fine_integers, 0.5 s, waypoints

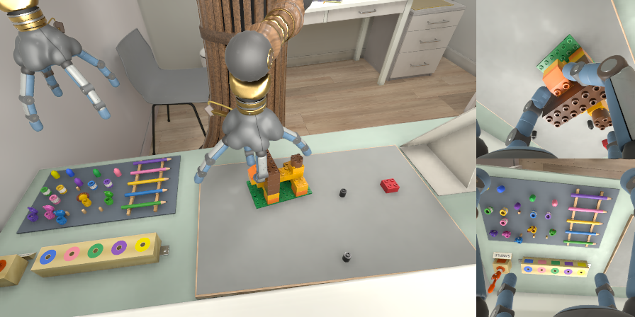R 586 -39 269, 0 0 -100, 0 100 0, 195, tips 0 -110 179, 109 0 179, 0 109 179, -109 0 179. L 452 399 124, 1 -1 -100, -65 -76 0, 31, tips 0 26 178, 138 0 163, 0 -24 179, -139 0 161. Base. Camera 807 642 595, -55 -45 -71, -56 82 -9
58565,-3930,26922,-2,-31398,5,19540,0,-10959,17892,10937,2,17900,1,10939,17899,-10937,2,17900,45156,39890,12389,29407,-10945,157,3108,0,2643,17807,13819,3,16279,-43,-2425,17858,-13944,1,16110,0,0,0

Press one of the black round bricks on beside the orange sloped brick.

58556,-3935,26912,-3,-31395,-5,19540,0,-10955,17894,10935,2,17900,0,10935,17900,-10936,2,17900,43476,42926,16338,29414,-10941,166,5424,0,3681,17912,14511,2,15828,-41,-3698,17841,-14383,1,15944,1,-12,-1
